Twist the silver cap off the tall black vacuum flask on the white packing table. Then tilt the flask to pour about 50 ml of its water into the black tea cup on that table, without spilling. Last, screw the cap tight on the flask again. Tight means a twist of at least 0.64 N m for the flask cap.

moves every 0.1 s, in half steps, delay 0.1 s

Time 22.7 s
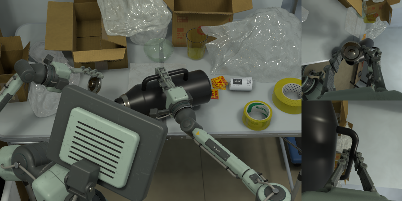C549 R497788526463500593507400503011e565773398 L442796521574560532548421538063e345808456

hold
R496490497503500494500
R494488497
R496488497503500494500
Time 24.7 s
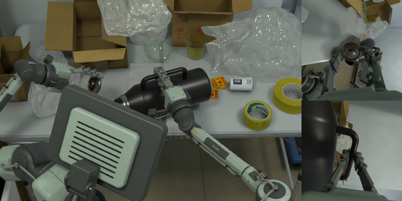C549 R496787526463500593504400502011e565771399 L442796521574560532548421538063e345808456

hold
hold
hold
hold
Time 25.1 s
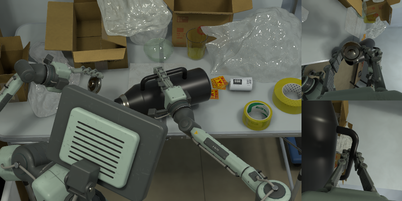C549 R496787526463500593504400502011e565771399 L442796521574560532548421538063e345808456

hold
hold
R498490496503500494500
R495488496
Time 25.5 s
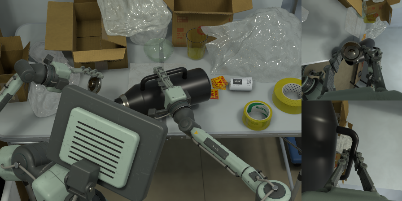C549 R496786525463500593503400501011e565771399 L442796521574560532548421538063e345808456

R496488497503500494500
hold
hold
hold
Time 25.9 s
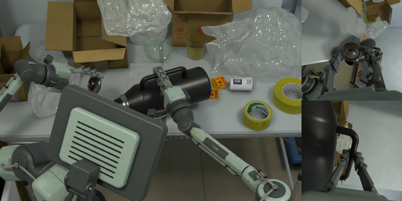C549 R496786525463500593502400501011e565770399 L442796521574560532548421538063e345808456

hold
hold
hold
hold
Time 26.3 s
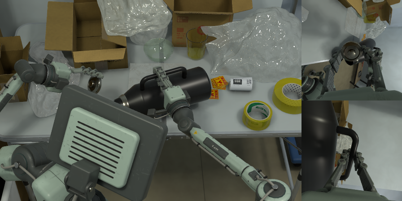C549 R496786525463500593502400501011e565770399 L442796521574560532548421538063e345808456

hold
hold
R499490498
R496488497502500495500
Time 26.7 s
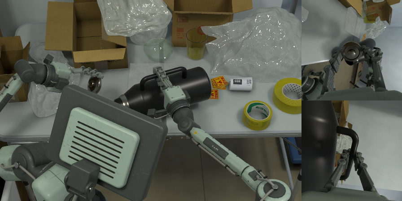C549 R496786525463500593502400501011e565770399 L442796521574560532548421538063e345808456

hold
hold
hold
hold
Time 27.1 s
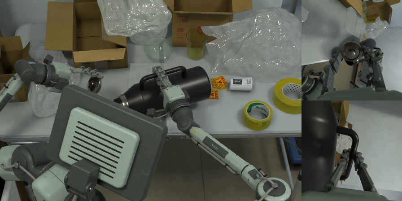C549 R495786525463500593501400501011e565769399 L442796521574560532548421538063e345808456

hold
hold
hold
hold
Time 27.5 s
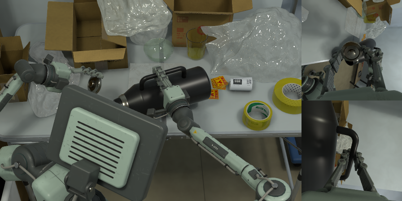C549 R495786525463500593501400501011e565769399 L442796521574560532548421538063e345808456

hold
R499490498503500494500
R498490496
R496490497
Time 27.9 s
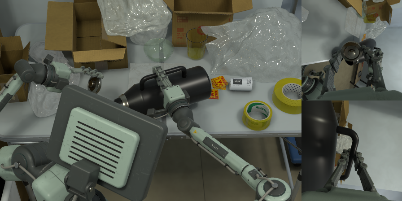C549 R495785525463500593500400500011e565768399 L442796521574560532548421538063e345808456

hold
R499492498
hold
hold
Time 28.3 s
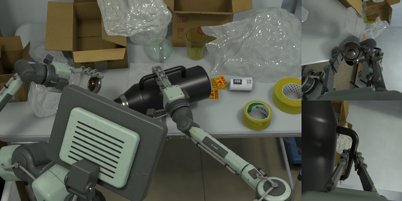C549 R495785525463500593500400500011e565768399 L442796521574560532548421538063e345808456

hold
hold
hold
hold
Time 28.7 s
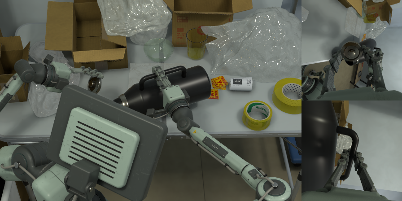C549 R495785525463500593500400500011e565768399 L442796521574560532548421538063e345808456

hold
hold
hold
hold
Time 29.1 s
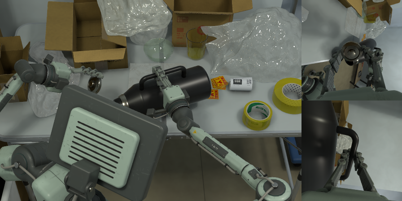C549 R495785525463500593500400500011e565768399 L442796521574560532548421538063e345808456

hold
hold
hold
hold
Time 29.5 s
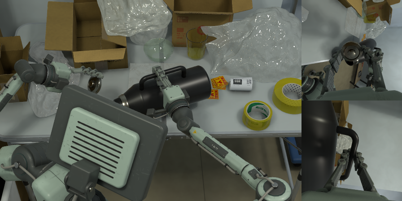C549 R495785525463500593500400500011e565768399 L442796521574560532548421538063e345808456

hold
hold
hold
hold
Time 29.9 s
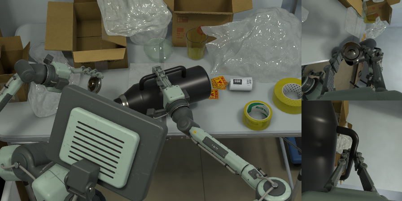C549 R495785525463500593500400500011e565768399 L442796521574560532548421538063e345808456

hold
hold
hold
hold
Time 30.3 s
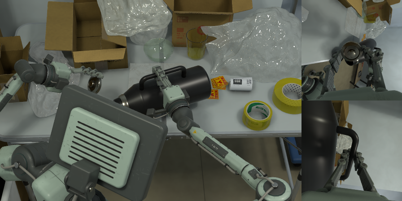C549 R495785525463500593500400500011e565768399 L442796521574560532548421538063e345808456

hold
hold
hold
hold
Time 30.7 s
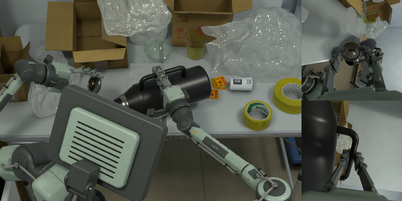C549 R495785525463500593500400500011e565768399 L442796521574560532548421538063e345808456

hold
hold
hold
R502494499
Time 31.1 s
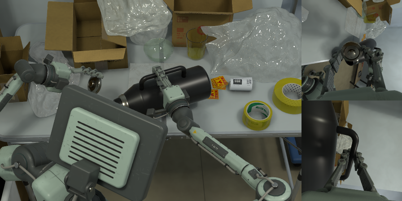C549 R495785525463500593500400500011e565768399 L442796521574560532548421538063e345808456

R503496501502500499500
R505500502499500503500
R507500501497500504500
R511496503498500505500
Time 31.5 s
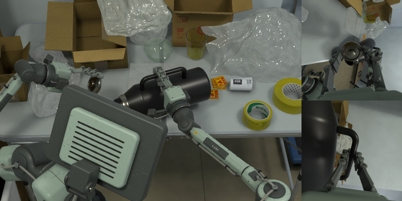C549 R496787525463500593504400502011e565771399 L442796521574560532548421538063e345808456

R511496503498500505500
R511494503498502505500
R508490502497502504500
R504490500500500500500
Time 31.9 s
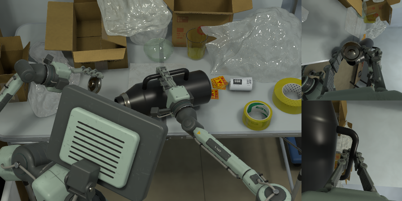C549 R499787527463501593511401505011e566773398 L442796521574560532548421538063e345808456

R502490499502500499500
R502490499
hold
hold
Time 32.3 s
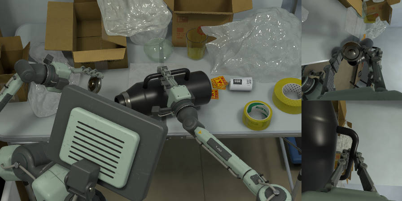C549 R499786527463500593513401505011e566774398 L442796521574560532548421538063e345808456

hold
hold
hold
hold
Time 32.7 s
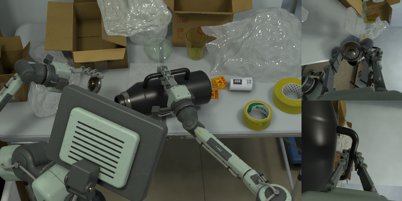C549 R499786527463500593513401505011e566774398 L442796521574560532548421538063e345808456

hold
hold
hold
hold
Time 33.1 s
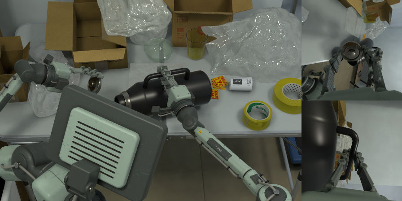C549 R499786527463500593513401505011e566774398 L442796521574560532548421538063e345808456

hold
hold
hold
hold
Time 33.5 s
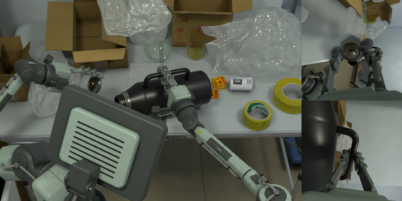C549 R499787527463500593513401505011e566774398 L442796521574560532548421538063e345808456

hold
hold
hold
hold
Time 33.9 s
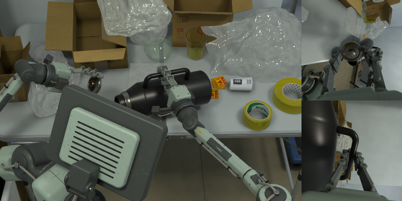C549 R499786527463500593513401505011e566774398 L442796521574560532548421538063e345808456

hold
hold
hold
hold
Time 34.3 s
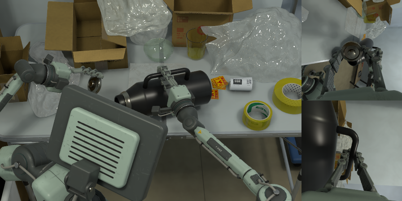C549 R499786527463500593513401505011e566774398 L442796521574560532548421538063e345808456

hold
hold
hold
hold
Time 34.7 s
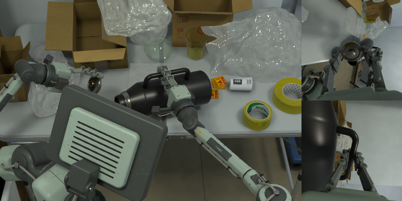C549 R499786527463500593513401505011e566774398 L442796521574560532548421538063e345808456

R500492500501500497500
R503488501500500500500
R505484502499500503500
R510480501498500505500
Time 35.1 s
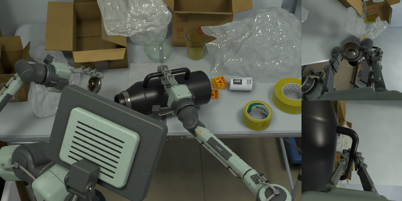C549 R500786527463500593516401506011e566774398 L442796521574560532548421538063e345808456

R513474502497500511500
R515470503494500514500
R519466501493500517500
R522464499494502519500
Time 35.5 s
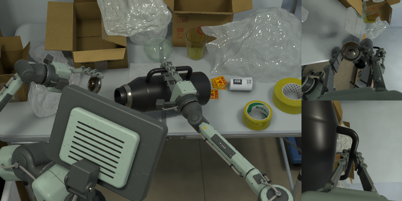C549 R503781528463500593529405512011e567773396 L442796521574560532548421538063e345808456

R523466497493504520500
R523468492491502521500
R525470487492502523500
R529476482492504523500
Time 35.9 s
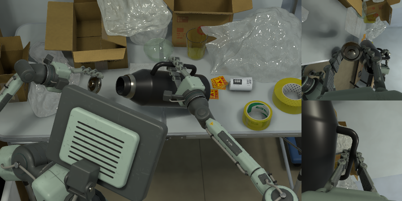C549 R509776526465501594547413518011e569769393 L442796521574560532548421538063e345808456

R532478478492506523500
R533478478493506524500
R535482477493504524500 L505490497498500501500
R538486477493504524500 L514482497495498503500
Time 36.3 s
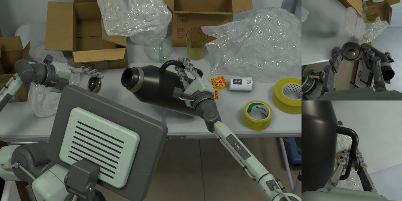C549 R516773521468500595563426522011e572768386 L443795521574560531548421539063e345807457

R540490476493504524500 L528466497492494506500
R539492479492504527500 L541452496489492508500
R542496484492504527500 L555440493484490509500e514406594
R542500489492504527500 L562432494481488510500e528386603
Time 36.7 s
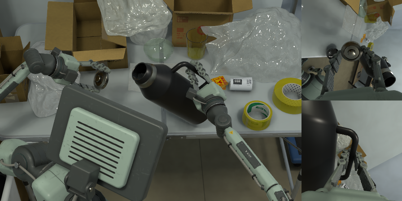C549 R525773517471500596577440524011e575770379 L452786521568568529550429549063e346791473

R545508494492502527500 L567430494482488512500
R543512500492502527500 L569432493482486512500
R544520506492502527500 L570434492482486512500
R540524508494502526500 L573436492480484513500
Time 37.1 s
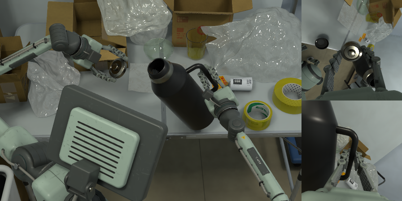C549 R535778517472501596586457526011e575776376 L467771519556579525551443564063e357760491

R539528509494502526500 L577438491480482513500
R537528510494500526500 L577440491481482515500e592374528
R534526509491500525500 L578444492481482515500e602382516
R532524508491502525500 L582448492482480517500
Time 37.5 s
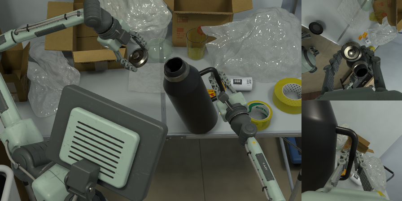C549 R544785519472500596592472527011e574784376 L485758517542589518547461579063e378731498

R527528508492502523500 L585454493484478517500
R525528509493500520500 L587456492484478517500
R523528508493500517500 L588462491483478518500
R519526506494500514500 L591468492484476520500e643448478
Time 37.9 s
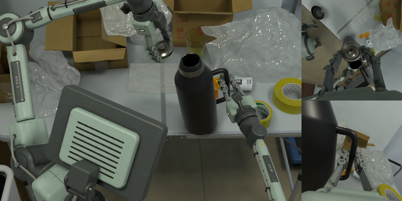C549 R551790521472499596595488527011e573787377 L504749515525596511537480591063e408714497

R514524506493500513500 L592474494486474521500e651462469
R512524505495500512500 L589478493486474521500e656482464
R508520502496500509500 L581486495490478519500e646500460
R504516503497500506500 L568490495492482515500e633512460
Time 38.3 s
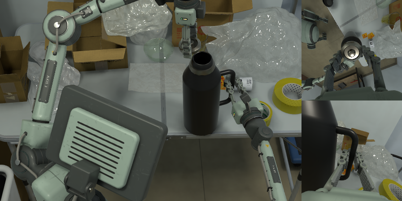C549 R556794522473499596596498527011e572789378 L524744513507600503521496598063e442709488

R498512501 L548494497495486512500e599518465
R496508500498498501500 L529496498499492507500e564516475
L512498501499496503500e527508488
R493506499 Le507502496
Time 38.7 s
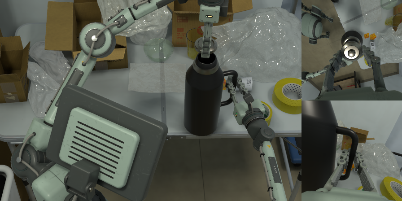C549 R557795523473500596596500527011e572789379 L531743512500600500514500599063e458712482

hold
hold
hold
hold
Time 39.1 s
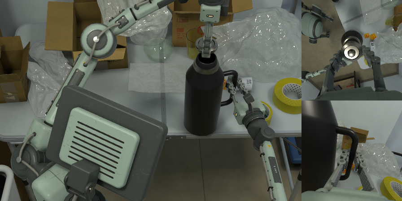C549 R557795523473500596596500527011e572789379 L531743513500600500514500599063e458712482

hold
L498500501
hold
hold
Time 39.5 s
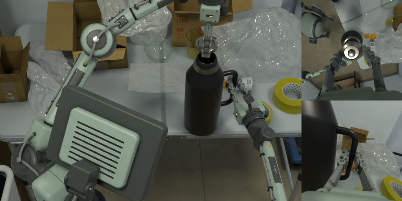C549 R557795523473500596596500527011e572789379 L531743513500600500514500599063e457712482

hold
L499506498
L501516497
L505530497
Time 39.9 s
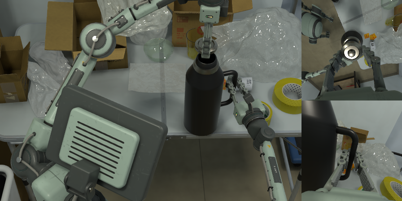C549 R557795523473500596596500527011e572789379 L531745513500600500514500599063e457713483

L508538498
L506536499
L502526499
L499516498
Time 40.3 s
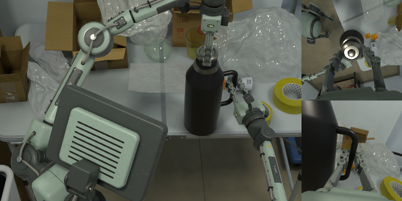C549 R557795523473500596596500527011e572789379 L533753512500600500514500599063e455715486

L499508498500502500500
L499506498500516500500
L500506500500532500500
L500506500498552501500e500504500
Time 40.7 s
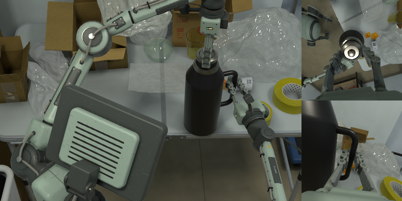C549 R557795523473500596596500527011e572789379 L532754512500600501526499597063e454715487

L500506500498568501500
L500504500500582500500
L500504500499592498500
L500502500499596498500e499508507
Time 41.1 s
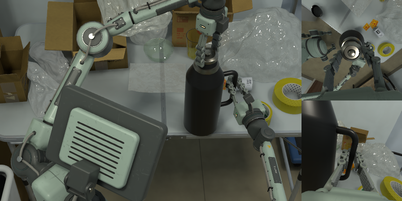C549 R557795523473500596596500527011e572789379 L532754512500600501576500565063e454717488

L500502500500596500500
L500502500500596500500
L501502502497596499500e501508506
L501502502497596499500
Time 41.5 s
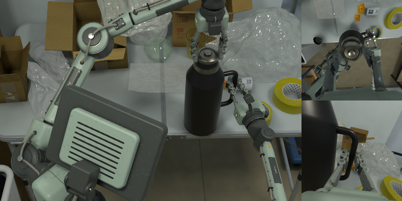C549 R557795523473500596596501527011e572789379 L532754512500600500600500497063e455718489

L500502500500596500500
L500502500499596498500
L501502502499596498500e503508505
L503502501500596500500
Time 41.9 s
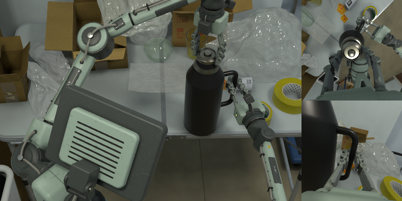C549 R557795523473500596596501527011e572789379 L532754512500600500572500431063e454720490

L503502501500594500500
L503502501500596500500e504506503
R490502499 L502502499500596500500
L504502498500596500500
